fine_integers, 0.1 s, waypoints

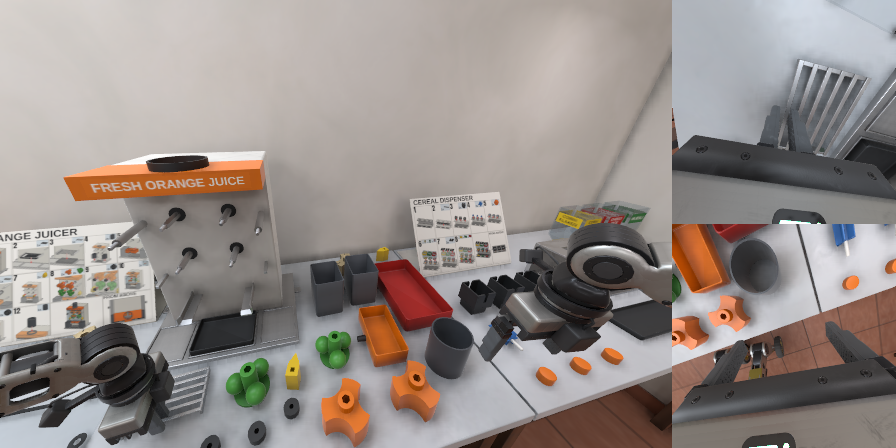R 355 -340 195, 16 0 -99, 1 -100 0, 110. L 389 305 27, 5 1 -100, 97 22 5, 13. Base. Camera 131 -9 543, 90 -8 -42, -9 -100 0
35459,-34038,19468,31294,109,2472,11000,38939,30484,2656,19366,24346,602,1287,0,0,0

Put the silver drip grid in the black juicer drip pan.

35453,-34116,19417,31292,109,2469,11000,39138,30466,3056,19379,24337,577,1287,18,-2,-3
